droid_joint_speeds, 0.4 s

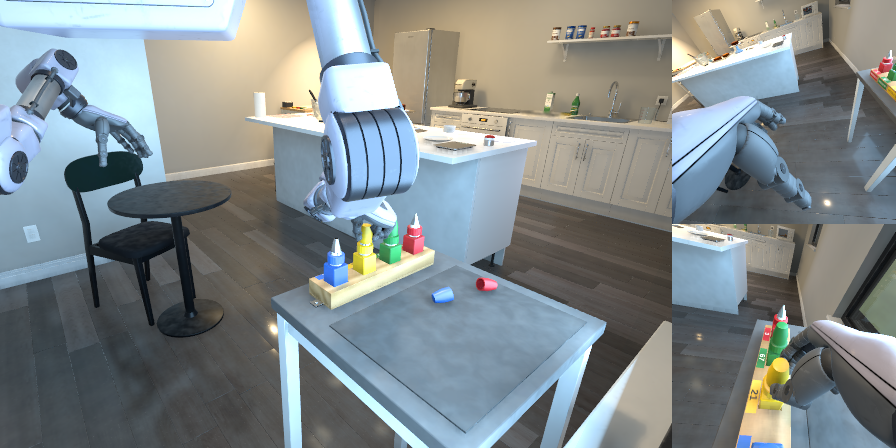R joints -42 6 111 -40 -48 113, 239 -375 987, 39 10 -92, 22 -97 -1, 23, tips 15 26 124, 22 66 125, 5 63 124, -12 43 56, -28 40 51. L joints 9 12 114 48 -95 -16, 460 194 1146, -18 -26 -95, -77 64 -3, 96, tips 15 12 123, 26 -105 124, 5 -106 125, -16 -106 122, -40 -102 103. Torso joints 713. Base. Camera -582 -148 1347, 92 -17 -37, -18 -98 1

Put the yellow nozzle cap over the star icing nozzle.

[0.01, 0.00, -0.05, -0.02, 0.03, 0.03, 0.92, 0.000, 0.000, 0.000, 0.000, 0.000, 0.000, 0.000, 0.000, 0.000, 0.000, 0.000, 0.000, 0.000, 0.000, 0.000, 0.00, 0.00, 0.00, 0.00, 0.00, 0.00, 0.00, 0.000, 0.000, 0.000, 0.000, 0.000, 0.000, 0.000, 0.000, 0.000, 0.000, 0.000, 0.000, 0.000, 0.000, 0.000, 0.000, 0.000, 0.000, 0.000]
